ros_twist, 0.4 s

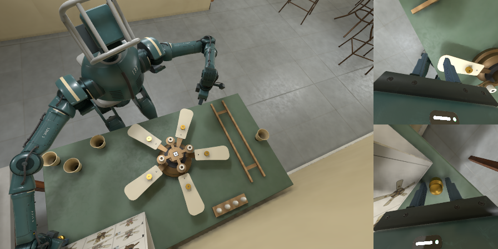R 457 -647 14, 0 0 -100, -84 -55 0, 46. L 374 304 195, 0 0 -100, 57 -82 0, 40. Base. Camera 673 -197 1024, -25 36 -90, 66 74 11

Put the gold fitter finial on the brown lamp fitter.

right_twist: {linear: {x: 0.000, y: 0.000, z: 0.000}, angular: {x: 0.00, y: 0.00, z: 0.01}}
right_gripper: {position: 0.000}
left_twist: {linear: {x: 0.000, y: 0.000, z: 0.000}, angular: {x: 0.00, y: 0.00, z: 0.00}}
left_gripper: {position: 0.040}
cmd_vel: {linear: {x: 0.000, y: 0.000}, angular: {z: 0.000}}
